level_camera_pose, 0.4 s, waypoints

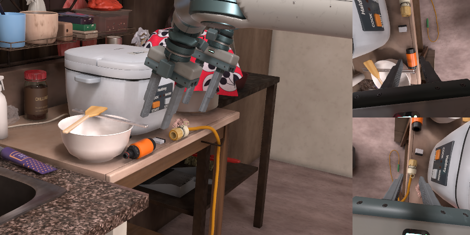R 70 359 1411, -31 95 -8, -80 -22 55, 47. L -33 356 1237, -27 95 16, 82 31 -48, 51. Camera 457, 1 27 96, 100 -5 0
R517590603469595492420478555047 L492589559473595516582531452051

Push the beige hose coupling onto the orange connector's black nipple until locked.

R510609601 L486608562473595516582531451051
